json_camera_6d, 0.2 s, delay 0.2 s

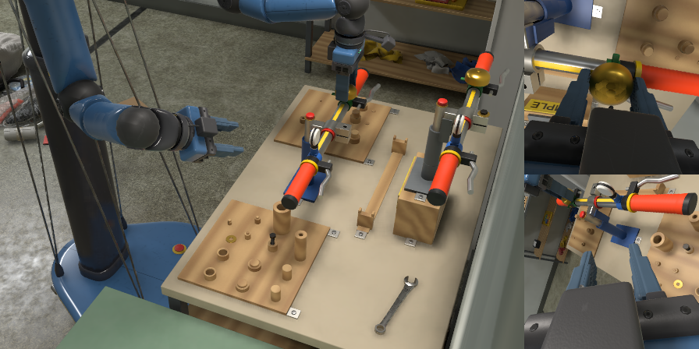R -59 -70 1339, 70 5 71, 20 94 -27, 42. L 198 -202 1611, 2 77 64, 39 -59 71, 51. Base. Camera 1088, -1 -77 -64
{"right": {"position": [-0.059, -0.070, 1.339], "rotation": [0.681, -0.334, -0.651, 0.204, 0.941, -0.270], "gripper": 0.042}, "left": {"position": [0.198, -0.202, 1.611], "rotation": [-0.922, -0.234, 0.308, 0.387, -0.591, 0.708], "gripper": 0.051}, "base": [0.000, 0.000, 0.000]}

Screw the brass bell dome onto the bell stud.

{"right": {"position": [-0.059, -0.070, 1.339], "rotation": [0.681, -0.335, -0.651, 0.204, 0.941, -0.270], "gripper": 0.042}, "left": {"position": [0.199, -0.202, 1.612], "rotation": [-0.918, -0.241, 0.315, 0.396, -0.589, 0.705], "gripper": 0.066}, "base": [0.000, 0.000, 0.000]}
